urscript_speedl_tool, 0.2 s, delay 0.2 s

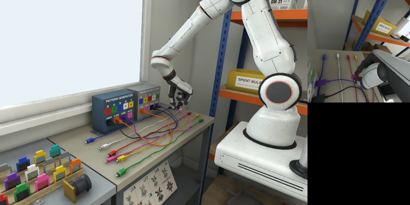R 145 341 1042, -6 98 17, 96 1 28, 0, tips 19 52 177, 27 78 179, 9 64 89, -15 61 80, -31 60 73. Base. Camera 427, 2 30 95, 100 -6 0

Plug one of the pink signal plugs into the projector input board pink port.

speedl(in_tool([-0.024, -0.113, 0.012, 0.15, 0.02, -0.71]), a=5)
rq_move(255)
set_thumb([0.000, 0.000, 0.000])
set_index([0.000, 0.000, 0.000])
set_middle([0.000, 0.000, 0.000])
set_ring([0.000, 0.000, 0.000])
set_little([0.000, 0.000, 0.000])
set_base([0.000, 0.000, 0.00])
